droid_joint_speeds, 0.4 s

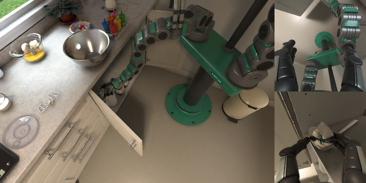R joints -13 32 18 20 -33 -26 96, 839 -253 396, 97 15 -21, 15 -99 0, 54, tips 0 -37 146, 12 32 147, -12 36 147. L joints -31 4 -2 15 3 36 99, 434 -49 1048, 0 0 -100, -40 -92 0, 126, tips 0 75 145, 12 -74 147, -12 -74 147. Camera 804 401 1395, -19 -46 -87, -90 43 -4

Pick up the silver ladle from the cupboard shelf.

[-0.01, 0.00, 0.00, 0.00, 0.03, 0.00, 0.01, 0.88, 0.000, 0.050, -0.012, 0.000, -0.035, -0.005, 0.000, -0.034, -0.005, 0.00, 0.00, 0.00, 0.00, 0.00, 0.00, 0.00, 0.00, 0.000, 0.000, 0.000, 0.000, 0.000, 0.000, 0.000, 0.000, 0.000]
